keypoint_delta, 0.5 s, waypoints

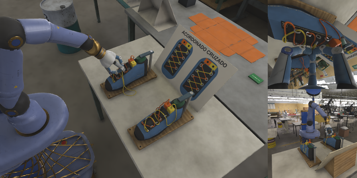R -61 712 677, 64 77 3, 73 -62 27, 1, tips 0 -10 133, 9 5 132, -3 3 133. Base. Camera 856, 0 79 61, 100 0 0

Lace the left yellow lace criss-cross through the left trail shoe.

R499511503511490498510488498t500502499i496498497m503497498 B500500500
